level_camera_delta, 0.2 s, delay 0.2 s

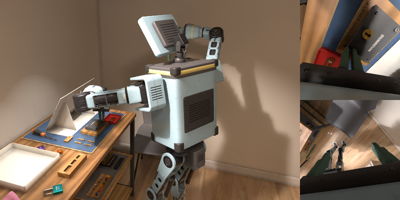R 210 469 1891, 0 100 0, 79 0 62, 110. L -307 812 1486, -1 100 1, -100 -1 -1, 8. Base. Camera 1728, 1 40 92, 100 -3 0

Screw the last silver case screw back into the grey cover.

R500500499 L499500498498608501492 B500500500
